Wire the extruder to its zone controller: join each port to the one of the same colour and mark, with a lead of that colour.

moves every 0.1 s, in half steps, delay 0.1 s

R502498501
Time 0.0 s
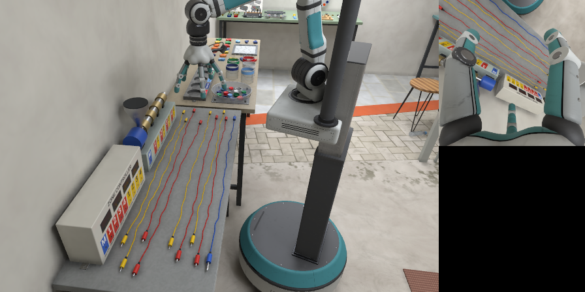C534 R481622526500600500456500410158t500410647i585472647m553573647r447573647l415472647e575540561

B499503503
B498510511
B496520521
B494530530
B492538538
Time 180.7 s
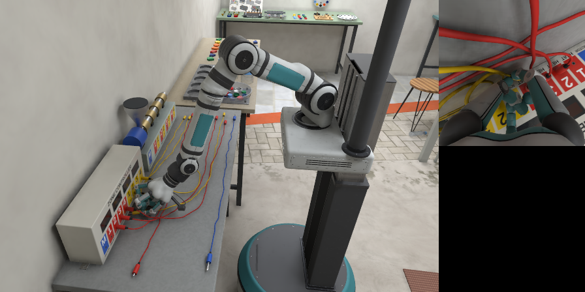C534 R430718462432571482430429490038t500528600i510498647m516522607r483521607l494498643e514582489

R525490500502520500500
R525490502502524501500
R527488502504526501500
R529488499504526499500i492501496l508502495
R529484499504524499500
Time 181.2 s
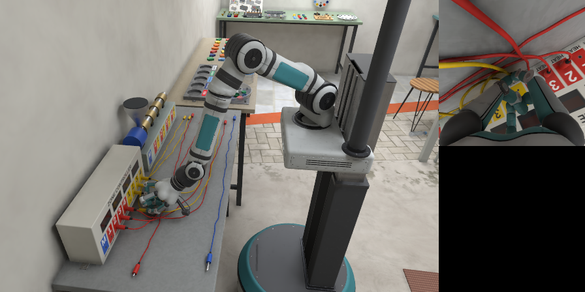C534 R436716463429571497429429502038t500528600i509499646m516522607r483521607l495496643e518579484

R531480499504520499500
R532474496502512501500
R533470494502506501500
R536470487502498500500
R537472476502488500500
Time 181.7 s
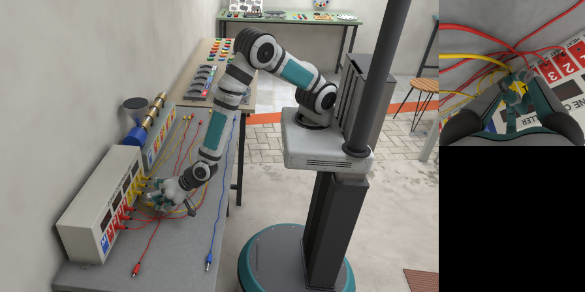C534 R445709461430571507430429508038t500528600i509500646m516522607r483521607l496497643e526572479

R539480466500478500500
R537490458500474500500
R536498454500470500500
R535504450500468500500
R532514455500470500500
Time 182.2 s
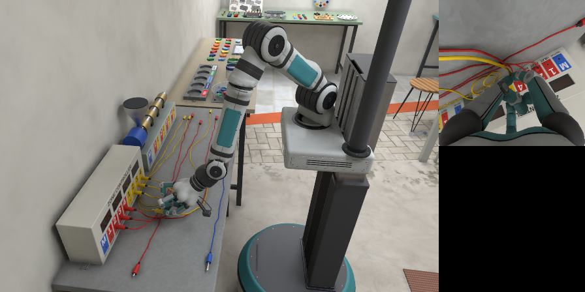C534 R454707450430571492430429492038t500528600i509500646m516522607r483521607l496497643e531569477

R525522459498474500500
R517526469498482500500
R512526481500488500500
R508518490500492500500
R505510497
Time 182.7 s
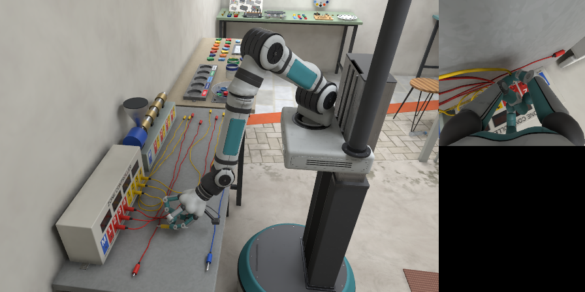C534 R459714440432571479433429479038t500528600i509500646m516522607r483521607l496497643e529574473

R502502500
hold
R502498501
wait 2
R507502502
R513506501500504500500
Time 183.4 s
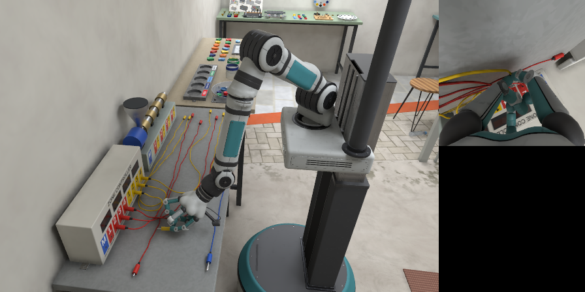C534 R460715440432571479433429479038t500528600i509500646m516522607r483521607l496497643e529574473

R518510498500506500500
R520512497500506500500
R515508501
hold
hold
